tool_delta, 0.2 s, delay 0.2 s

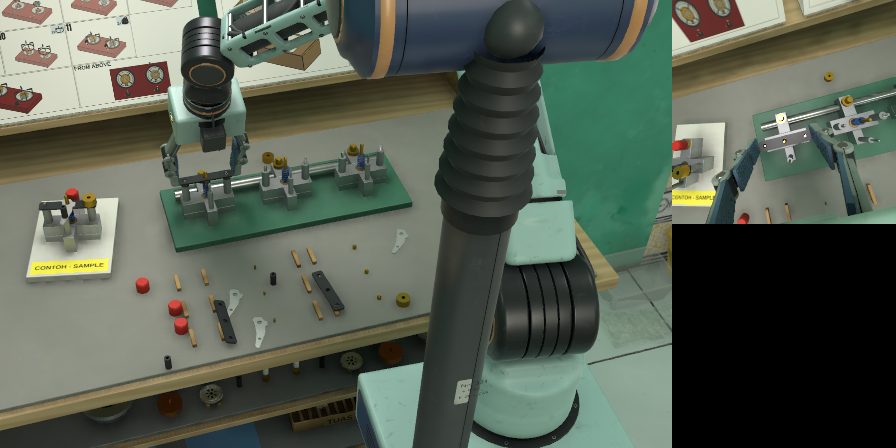R -175 873 1103, -11 93 35, 95 0 31, 81. Camera 979, 2 66 75, 100 -2 0

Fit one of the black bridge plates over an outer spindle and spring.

R498501506500500500494
